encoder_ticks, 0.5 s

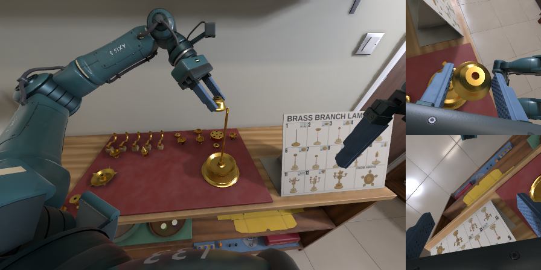R joints 139 43 -100 115 -48 97 -109, 320 -148 343, 0 0 -100, 0 100 0, 110. L joints 104 58 -76 101 -49 80 -39, 430 153 340, 0 -69 -73, -100 -2 1, 51. Torso joints 345. Base. Head 26 37. Camera 108 38 487, 72 35 -60, 44 -90 0
3628,2533,912,3351,1504,3153,813,110,3228,2705,1181,3192,1494,2960,1605,51,345,0,0,2048,2342,2471

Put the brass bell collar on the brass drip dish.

3628,2533,912,3352,1504,3153,814,110,3209,2627,1172,3098,1468,2956,1575,42,345,0,0,2048,2342,2471
